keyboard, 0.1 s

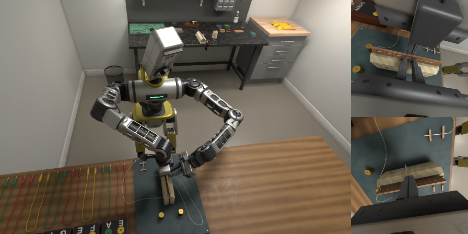R -5 847 437, -1 100 0, -18 0 98, 1. L 35 851 444, -75 64 -14, -18 0 98, 14. Base. Camera 1808, 5 72 69, 100 -7 0

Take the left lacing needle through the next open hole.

R> a12 s2 x1 L> d1 r1
